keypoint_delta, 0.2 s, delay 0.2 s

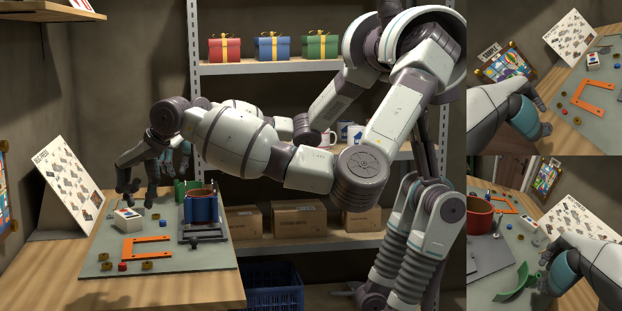R -226 494 2011, -4 100 -3, -79 -5 -61, 27, tips 21 34 153, 34 81 154, 10 81 154. L -248 404 1343, 0 100 0, 93 0 -36, 14, tips 21 -34 153, 23 -83 155, 9 -54 92. Base. Camera 623, -1 22 98, 100 3 0

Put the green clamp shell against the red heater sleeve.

R502538500494500496501500501t499500500i500500500m500500500 L500500500496500502504500498t500500500i500500500m500500500 B500500500
